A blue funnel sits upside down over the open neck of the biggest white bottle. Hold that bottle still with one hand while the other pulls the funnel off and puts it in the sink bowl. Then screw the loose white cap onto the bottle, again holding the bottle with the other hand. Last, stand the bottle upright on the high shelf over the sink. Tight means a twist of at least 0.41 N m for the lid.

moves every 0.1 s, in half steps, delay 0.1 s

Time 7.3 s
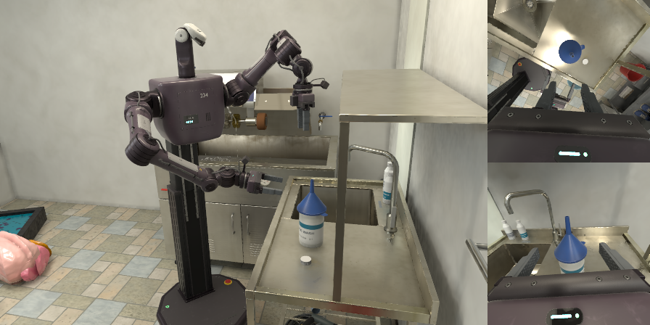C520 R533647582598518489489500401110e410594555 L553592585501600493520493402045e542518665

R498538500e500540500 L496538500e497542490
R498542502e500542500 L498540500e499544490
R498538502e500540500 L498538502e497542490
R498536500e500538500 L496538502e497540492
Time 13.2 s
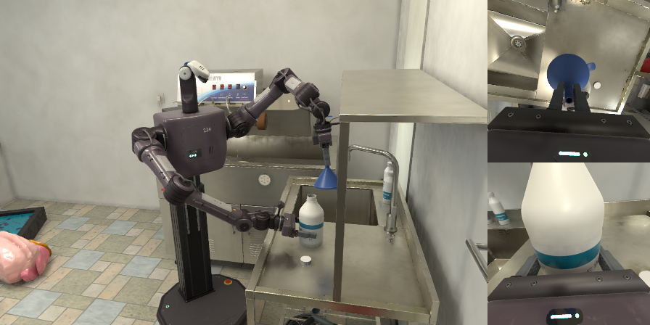C520 R565693579598518489489500401089e434640571 L581632597513598487486488402017e548559678

L544570557505516486500
L538576557509514485500
L534578558511512487500
L530578562513508489500
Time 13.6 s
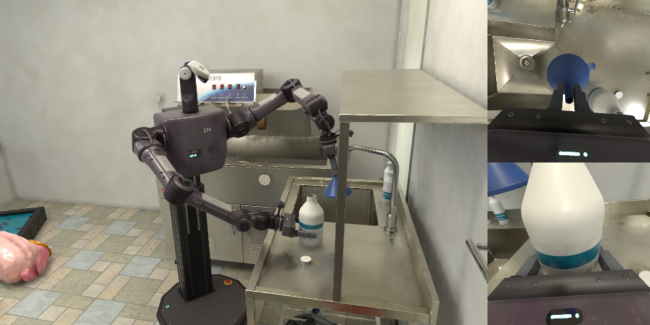C520 R565693579598518489489500401089e434640571 L591648610521597487472494404017e556572690

L527578564515506489500
L521578565517504491500e517556515
L515578567520502493500e515556511
L509580568522500492500e512554505
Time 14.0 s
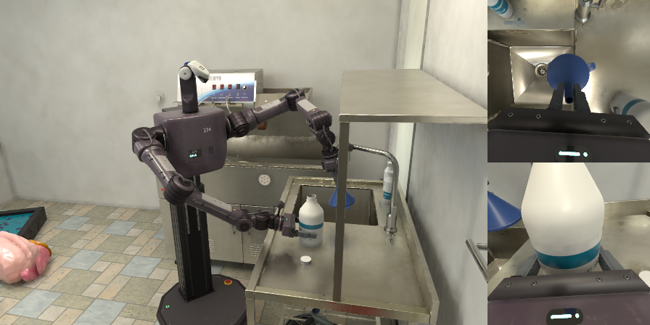C520 R565693579598518489489500401089e434640571 L598666624528596497467507406017e560585695

L505582564520500495500e510550503
L502586554516500499500e508548501
L499590546510498501500e506546502
L495594536504498504500e504542502
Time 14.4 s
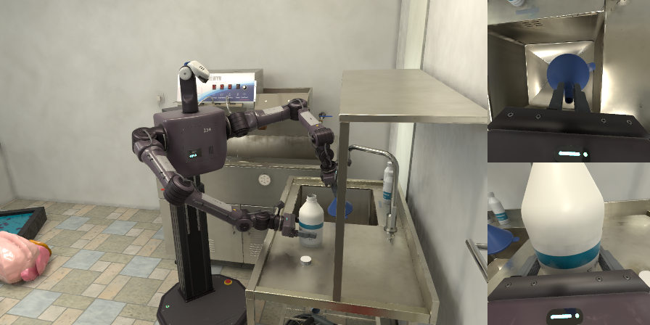C520 R565693579598518489489500401089e434640571 L600685637531594511467522408017e562596697

L492598529501500508500e504538498
L489600521497502510500e504536496
L487600515493500511500e502534496
L485600511491500511500
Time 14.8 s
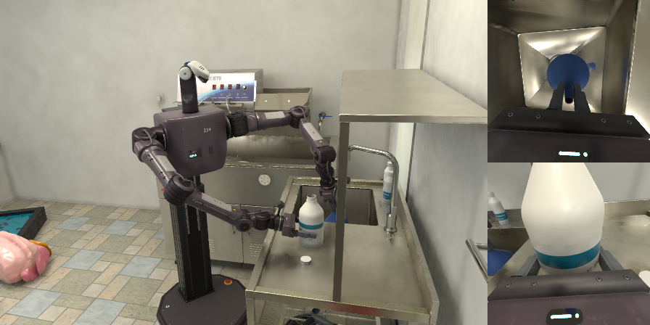C520 R565693579598518489489500401089e434640571 L599708644526596513466521408017e563605697

L484600507489502513500
L486592505489502513500
L488580505491502511500e500534478
L488562505492502507500
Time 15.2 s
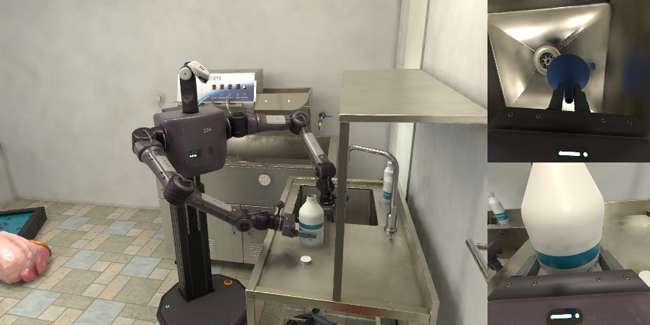C520 R565693579598518489489500401089e434640571 L597730646516598506464511407017e564612694

L490546505494502506500
L494532502496502504500
L494524502496500502528
L494512502
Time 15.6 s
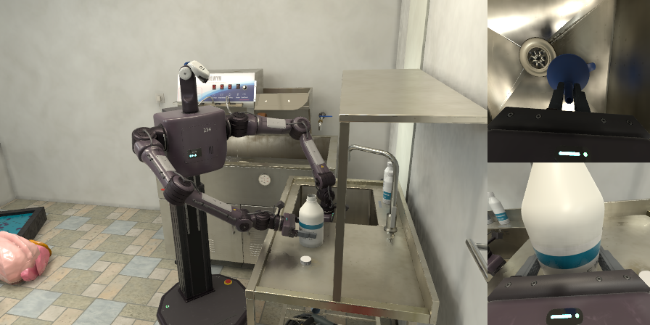C520 R565693579598518489489500401089e434640571 L595742646511599501462506408017e563617691

L498502502
hold
hold
hold
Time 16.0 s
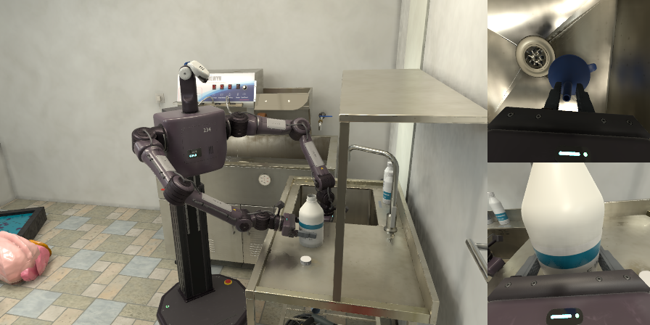C520 R565693579598518489489500401089e434640571 L595744647511599500462504407034e563618690

hold
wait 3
L500496502
hold
L498496502
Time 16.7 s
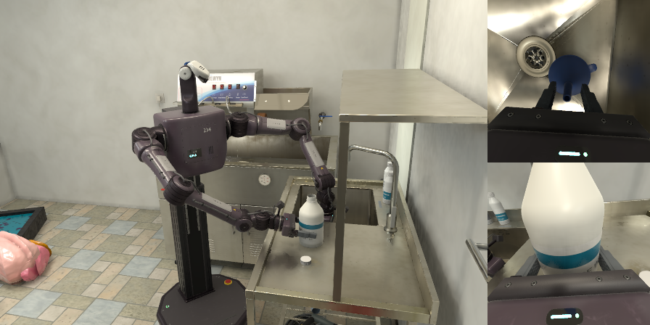C520 R565693579598518489489500401089e434640571 L595744647511599500462505407045e563618690

hold
hold
L498464500
L498428500
L496406498
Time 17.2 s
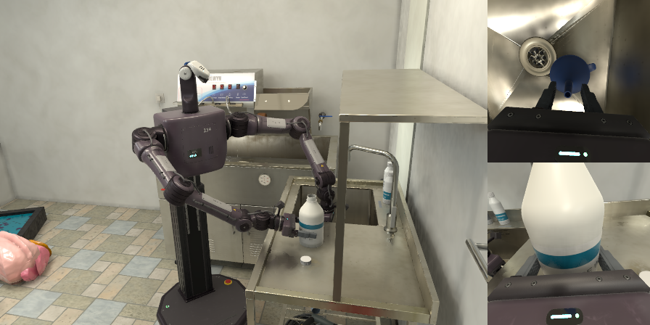C520 R565693579598518489489500401089e434640571 L595739647511599500462505407045e563617692

L494398494
L495394482498496502500
L494396470496492500500
L491400459496490498500
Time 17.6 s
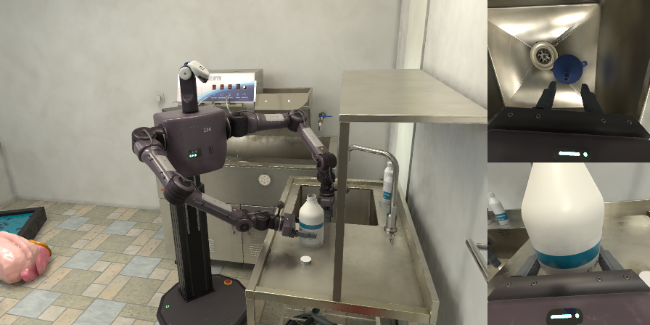C520 R565693579598518489489500401089e434641571 L595716644511599499464503407045e561610703

L490404451494488498500
L492408442492484499500
L490410439492482499500
Re500500502 L489412435492482499500e511478461
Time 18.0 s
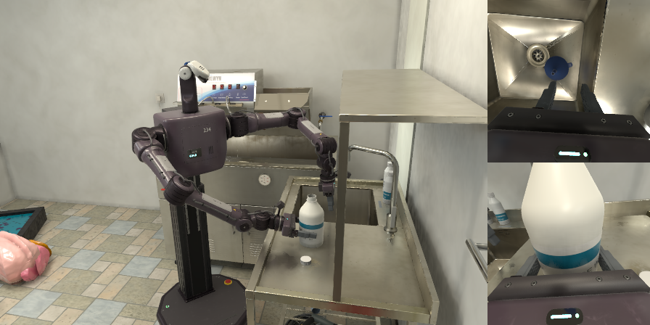C520 R565693579598518489489500401089e434641571 L593695633513599495474498403045e561607704

L487414433494480498500
L485416431494474496500
L479422431494470498500e509468435
L477428431496468500500e505450429
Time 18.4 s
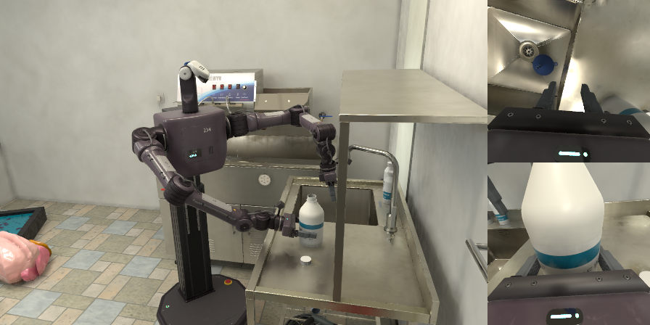C520 R565693579598518489489500401089e434641571 L591677617516598492492493401045e563603695

L477434435498464500500e499440426
L478444441498462502500e493442426
L476454448498462504500e487444431
L475460452500464504500e483452431
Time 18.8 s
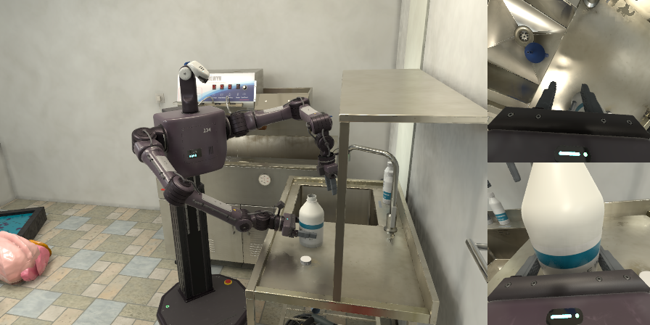C520 R565693579598518489489500401089e434641571 L586664603516598495520491402045e563591681

L473464454500464504500e481460433
L473468456498464504500e478462437
L473470458498464504525e476466440
L473470460498464504500e474472442
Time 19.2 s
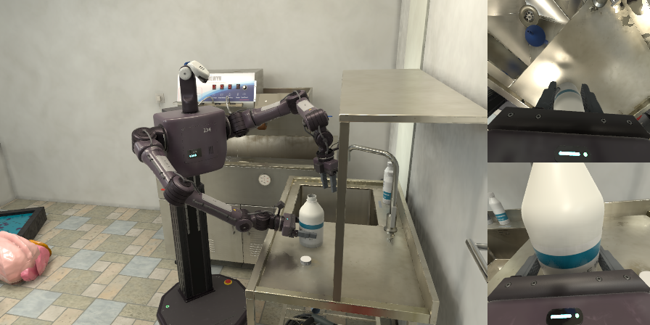C520 R565693579598518489489500401089e434641571 L581656593514599499546492412045e559580667

L471472462500464504500e472476444
L472474466500462504500e470478446
L472476466498462506500e471480452
L472478468498464506500e471486456
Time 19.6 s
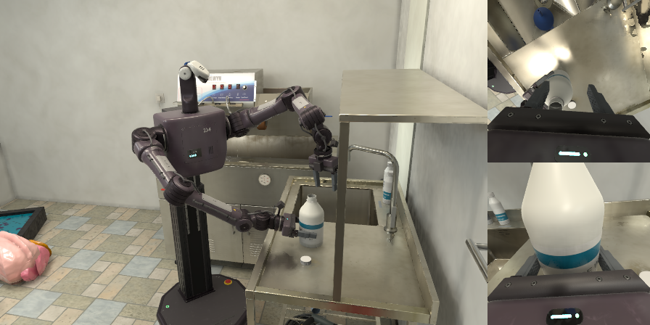C520 R565693579598518489489500401089e434641571 L575651584511599502570494429070e553574656

L470480470498464504500e473490458
L470486470498464504500e471488460
L470490468496464504500e469486460
L472496468496464504500e469490462
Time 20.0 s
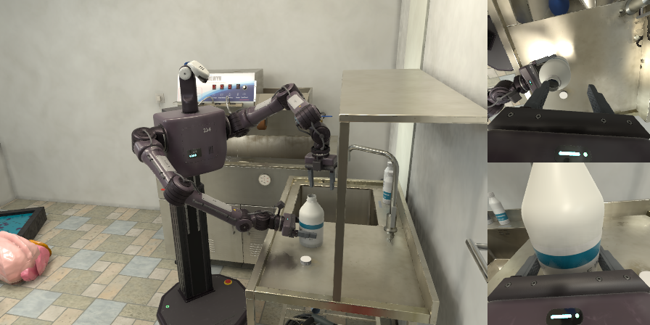C520 R565693579598518489489500401089e434640571 L569647577506600503587496451070e547570648

L472500468496464504500e471496462
L472506466496464502500e479508461
L471512464496464502500e485520461
L471518462496464502500
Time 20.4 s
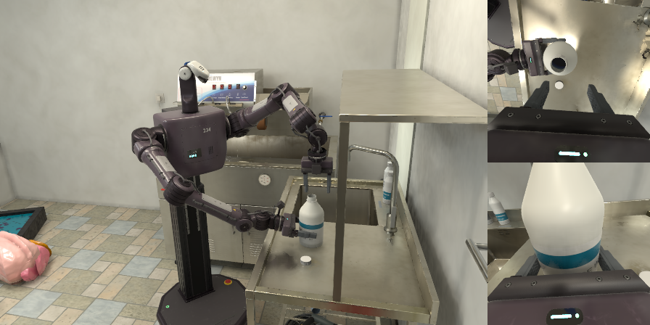C520 R565693579598518489489500401089e434641571 L564648569503600501597498478070e542569641

L469522462496464500500
L471526462496462500500
L471532460496462500500
L471540458496464500500
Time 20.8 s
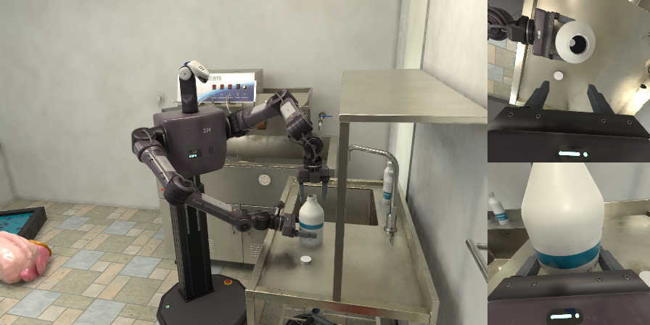C520 R565693579598518489489500401089e434641571 L558654560502600499600498507070e539574634

L471550460496464500500
L473566462498466500500
L475580464500468500500
L480592473500478500500
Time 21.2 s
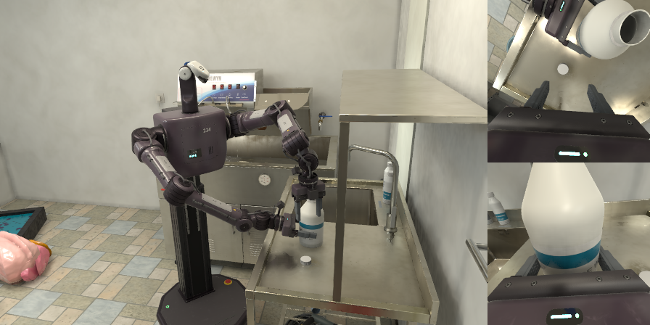C520 R565693579598518489489500401089e434641571 L553667550502600498594499533070e536584626

L487598485500488502500
L493590492500494502500
L496576496502496502500
L494542500
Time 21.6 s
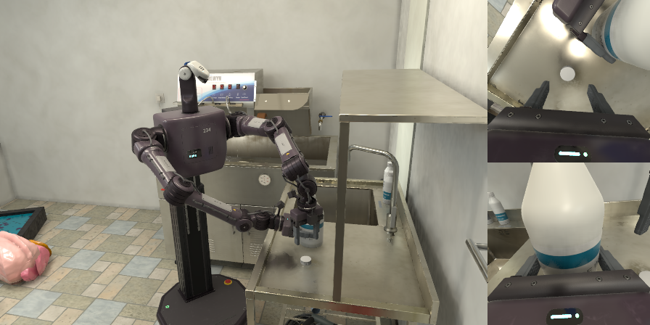C520 R565693579598518489489500401089e434640571 L551688546500600500591500542070e531598618

L494510502
hold
hold
hold
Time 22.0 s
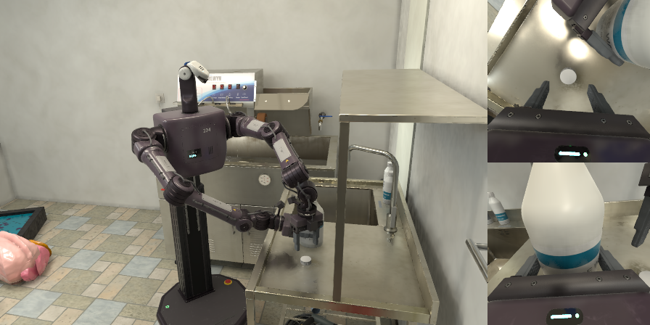C520 R565693579598518489489500401089e434640571 L551691546500600500591500542070e529603616

hold
L494498506
L495500508
hold
L496498506
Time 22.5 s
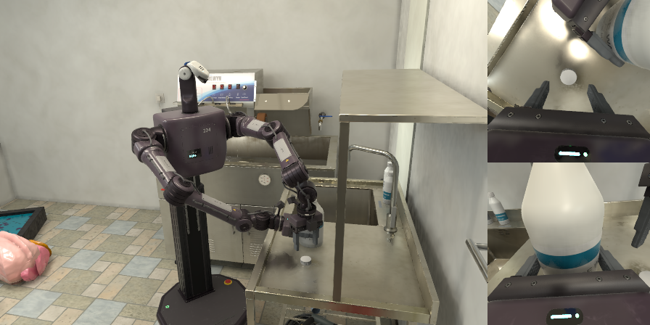C520 R565693579598518489489500401089e434641571 L550691546500600500591500542070e529603617

hold
L496498506
L496510506
L498536504500502500500
L498556504500504500500
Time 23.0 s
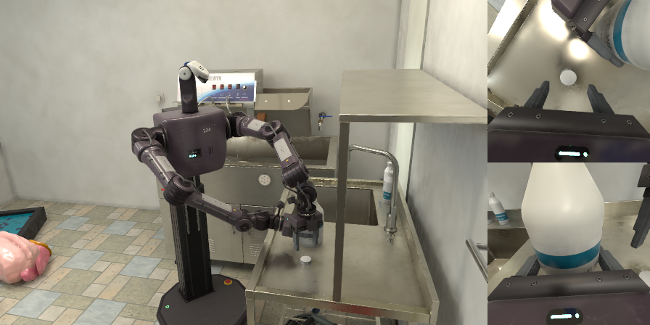C520 R565693579598518489489500401089e434641571 L550692546500600500591500542070e530603617

L496556504500506500500
L496546504
L496534504498504498500
L496522504e490520497
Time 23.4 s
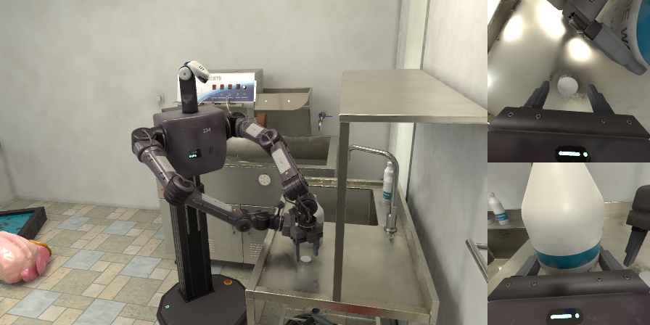C520 R565693579598518489489500401089e434641571 L551704546499600501592500539070e525612615

Le490512497
L496500506
L494498506500500500460
L494498506500500500460
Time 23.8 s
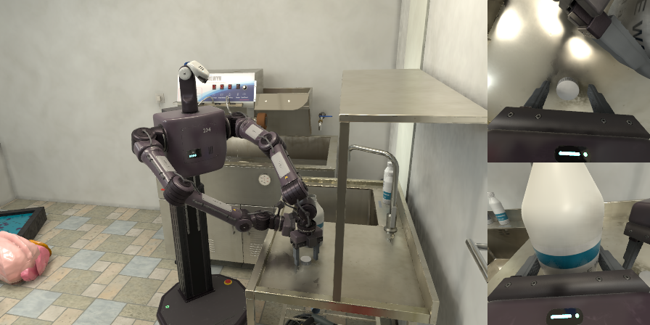C520 R565693579598518489489500401089e434640571 L551707546500600500592500538070e525614615

L496500506500500500460
L498500506500500500460
L496498506500500500460
L494496506500500500461
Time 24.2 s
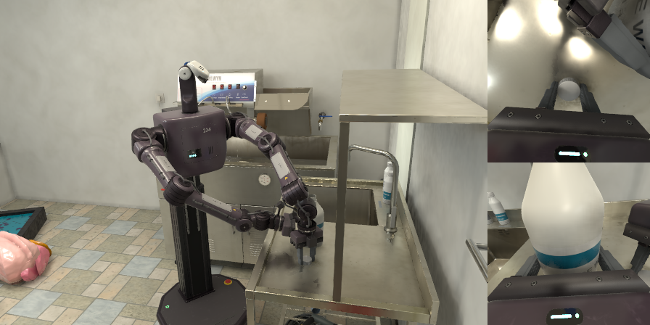C520 R565693579598518489489500401089e434640571 L551708546500600500592500538039e525614615

hold
hold
hold
hold
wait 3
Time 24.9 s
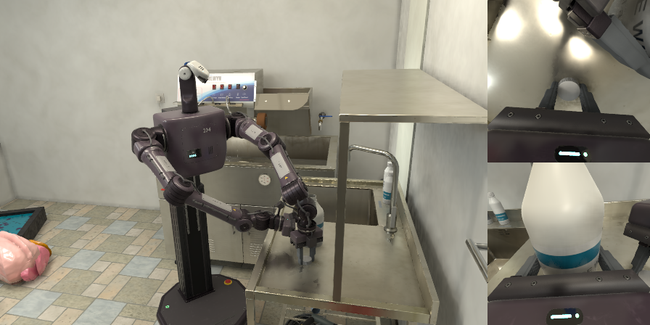C520 R565693579598518489489500401089e434640571 L551708546500600500592500538038e525614615

hold
L494466506
L494432506
L499410508500498500500
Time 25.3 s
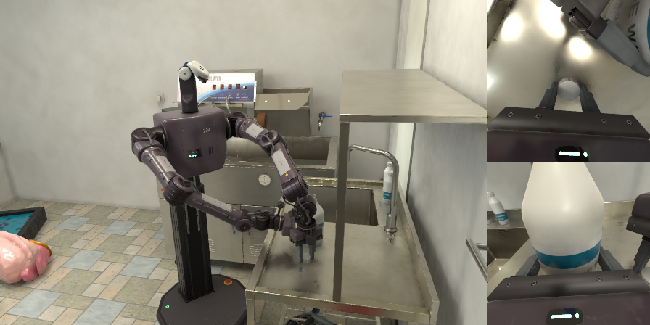C520 R565693579598518489489500401089e434640571 L550703546500600500592500538038e526612615

L497402512e513440511
L499396518502494500500e515432515
L504396526502490500500e515442519
L508400531500488500500e518442525
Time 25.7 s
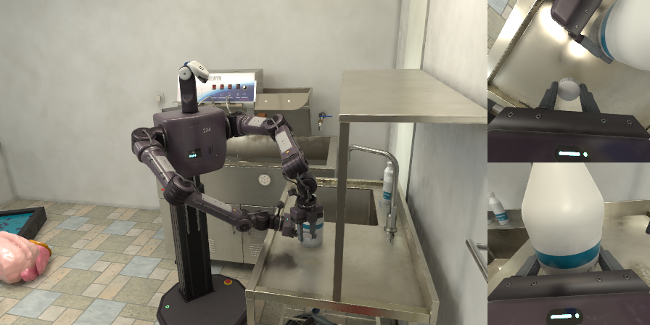C520 R565693579598518489489500401089e434641571 L551681548500600500591500541038e532597619

L509404537500486500500e514434529
L511406543500482500500e513432537
L513408549500478500500e509434537
L516412555502476502500e507442542
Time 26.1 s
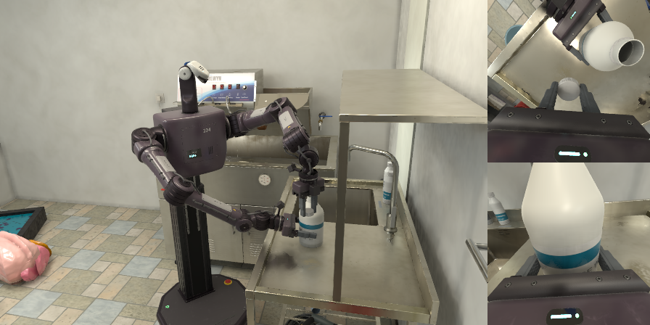C520 R565693579598518489489500401089e434641571 L554660556501600499585500552038e538581629

L518422561502474502500e505444548
L523442569500468500500e518458557
L523466575500466500500e530478560
L521496567502472500500
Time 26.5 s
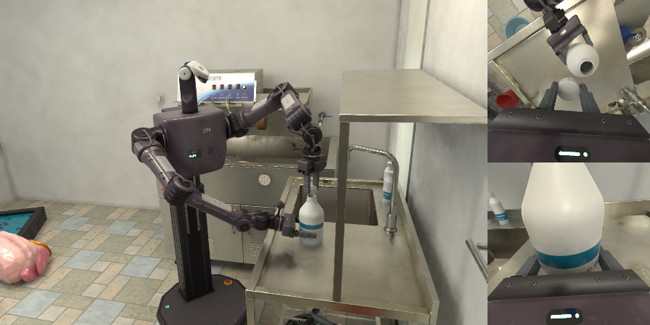C520 R565693579598518489489500401089e434641571 L559645570500600499572500570038e542568642

L515514549502480500500
L506514526500488500500
L499504508
hold
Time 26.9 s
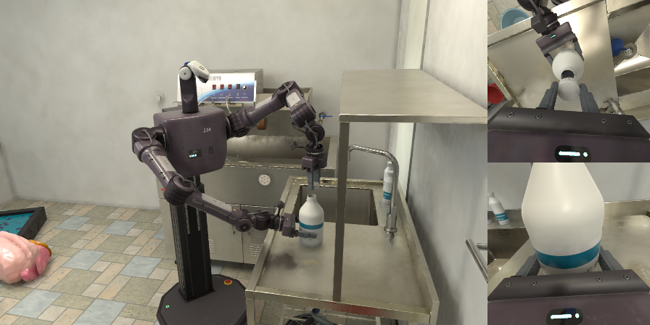C520 R565693579598518489489500401089e434641571 L563647579500600500562500579038e548568652

hold
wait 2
L498500498
hold
hold
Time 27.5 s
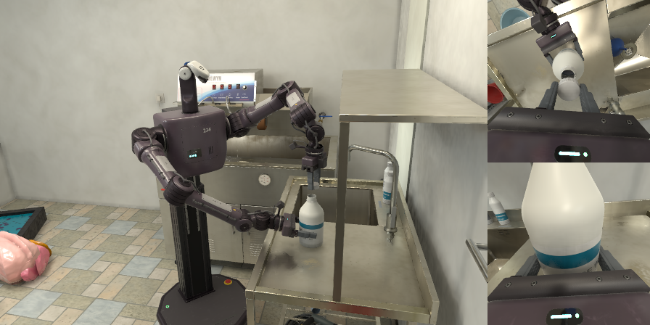C520 R565693579598518489489500401089e434641571 L563647579500600500562500579038e548568652

hold
L490518505
L484536507
L486542507
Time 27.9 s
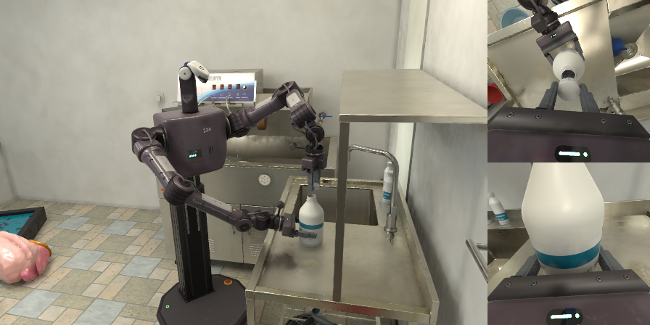C520 R565693579598518489489500401089e434641571 L562649579500600500562500579038e549569652

L492536505
L496528502
L496520500
L496512500
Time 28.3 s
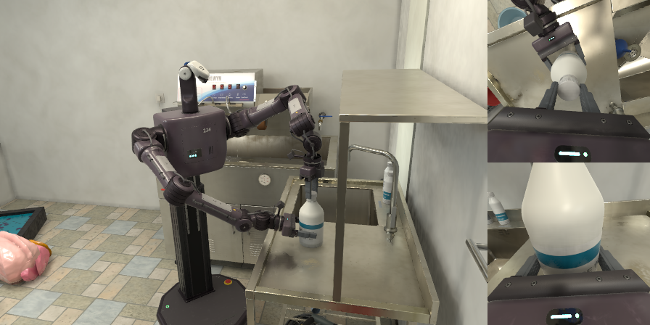C520 R565693579598518489489500401089e434641571 L561657579500600500562500579038e551573653

hold
hold
L496502502500532500500
L496502502500564500500e489488491
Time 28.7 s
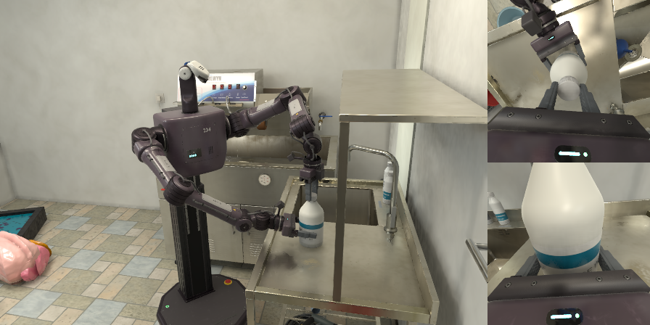C520 R565693579598518489489500401089e434641571 L561658579500600500562500579038e551574652

L496502502500584500500
L496502502500598500500
L498502502500602500500
L498502502500602500500
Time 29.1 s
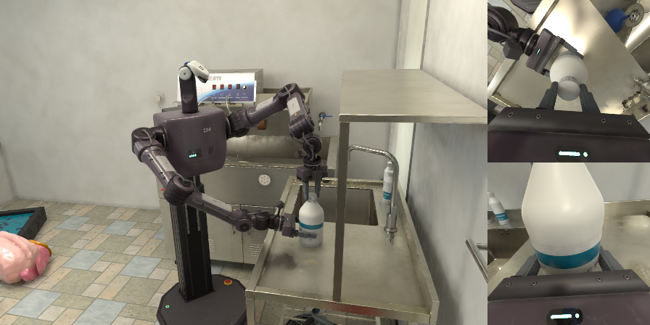C520 R565693579598518489489500401089e434641571 L561658579500600500595500530038e549571652

L498502502500604498500e499506492
L498502502500604500500
L500502502500604500500e502506494
L498502502500604498500
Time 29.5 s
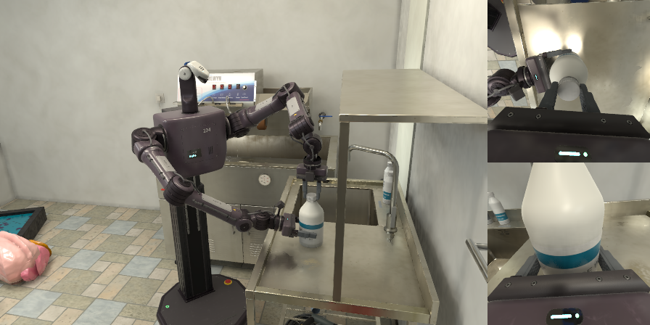C520 R565693579598518489489500401089e434641571 L561658579500600500589500454038e549570652

L500502502500602498500e499506492
L500502502500604500500
L500502502500604500500e499506492
L500502502500604498500e501508492
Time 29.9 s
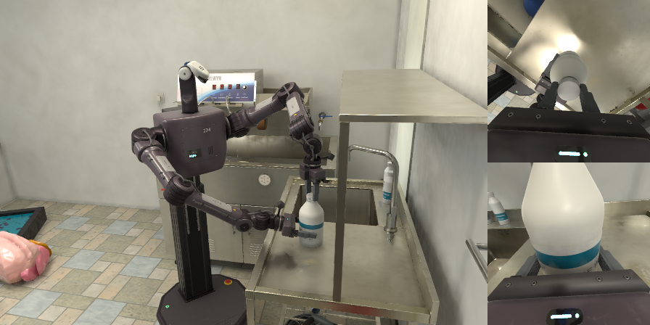C520 R565693579598518489489500401089e434641571 L561659579500600500530500405038e549570652

L500502500500602498500
L500502500500602500500e501508492
L500502500500604500500
L500502500498604500500e502506494
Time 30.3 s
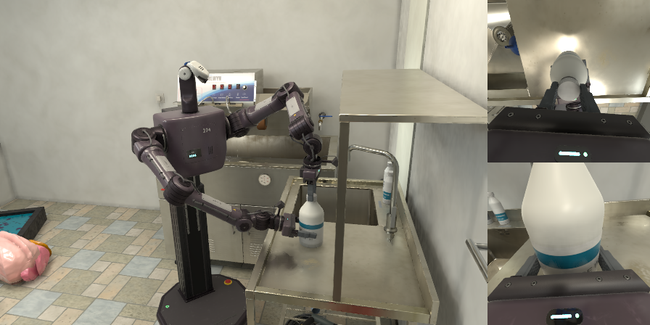C520 R565693579598518489489500401089e434641571 L561659579500600500454500411038e549570652

L498502500498602498500
L498502500500602498500e499506492
L498502500500604500500
L498502500500604500500e500506494
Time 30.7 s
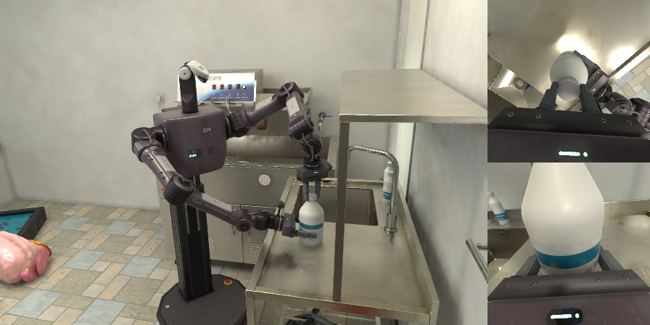C520 R565693579598518489489500401089e434641571 L561659579500600500405500469038e549570651

L498502500498604500500e504510494
L498502500500600500500
L498502500500588500500e495500490
L496502500500576500500e504510494
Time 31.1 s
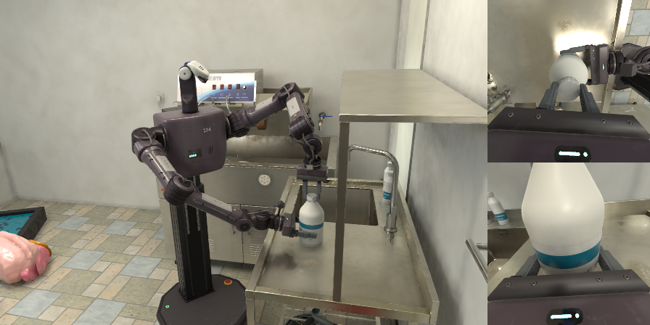C520 R565693579598518488488500401089e434641571 L561659579500600500410500544038e548570651

L496502500500562500500
L496502500500550500500
L498502500500532500500
hold
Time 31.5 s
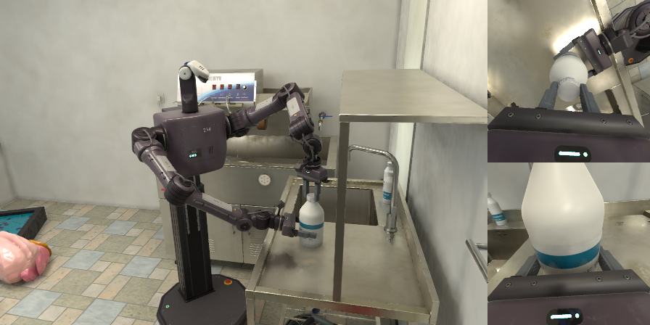C520 R565693578597518487486500401089e434641571 L561659579500600500437500578039e549570651

hold
R496500502500494500500
hold
R496500502500494500521 L498502500500506498540
L498502500500506498540
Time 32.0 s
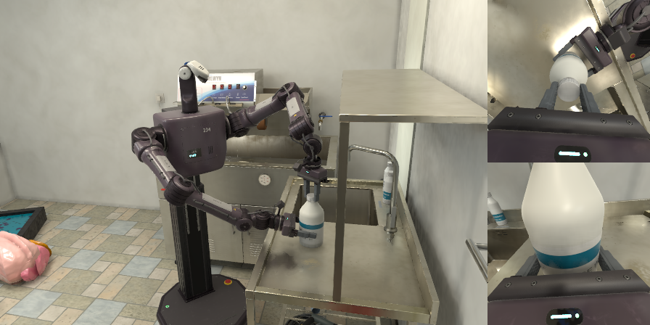C520 R565693578597518487487500401089e434641571 L561659579500600500440500580038e549570651

L498502500500506500540
L498502500500506500540
L498502500500506500540
R498494500 L498498502500504498540
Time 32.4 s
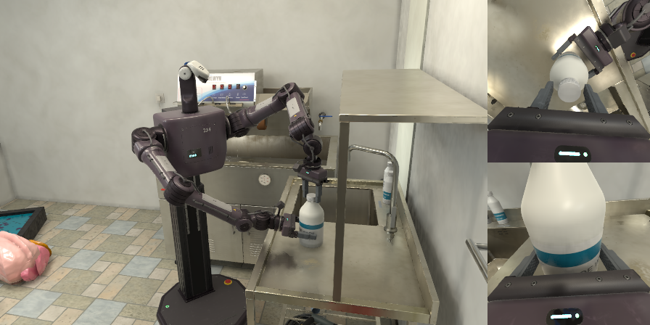C520 R565693579598518488488500401108e434641571 L561660579500600500442500581063e549570651

L496496504500502498540
hold
hold
L498498500
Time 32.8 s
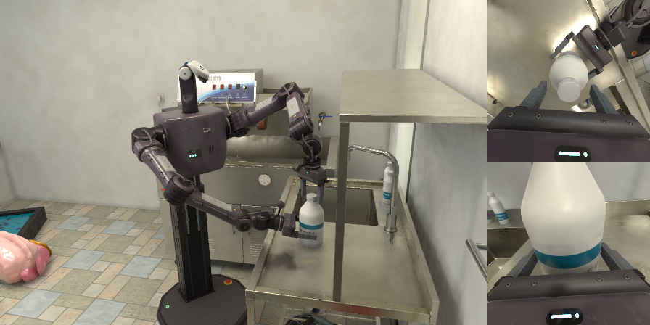C520 R565693579598518489489500401110e434640571 L561660579500600500443500582081e549570652

hold
hold
R494498502 L496492502
R476494504 L496468502
